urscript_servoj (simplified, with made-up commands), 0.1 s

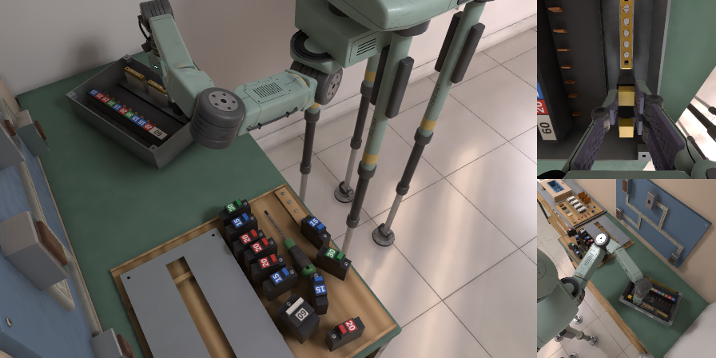R joints -23 108 76 122 68 91 -31, 514 -258 79, 1 0 -100, -94 -33 -1, 20. Torso joints 561. Base. Camera 792 679 923, -32 -51 -80, -84 54 -1
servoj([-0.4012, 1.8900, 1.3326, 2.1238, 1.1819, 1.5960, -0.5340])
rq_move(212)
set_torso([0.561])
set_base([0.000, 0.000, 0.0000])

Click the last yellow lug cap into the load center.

servoj([-0.4010, 1.8785, 1.3566, 2.1318, 1.1974, 1.5836, -0.5337])
rq_move(231)
set_torso([0.560])
set_base([0.000, 0.000, -0.0002])
